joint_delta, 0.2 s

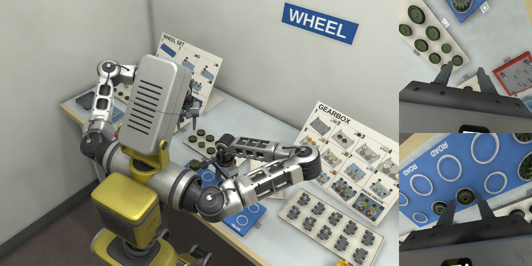R joints 111 42 -116 133 -87 71 -68, 303 -137 45, 0 0 -100, 42 91 0, 49. L joints 118 31 -115 102 112 -76 91, 434 116 122, 1 0 -100, -47 88 -1, 56. Torso joints 320. Base. Camera -424 -460 1045, 63 37 -68, 51 -86 0

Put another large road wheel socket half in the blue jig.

R545516521463571530469500 L499500499500498502501500 T502 B500500500
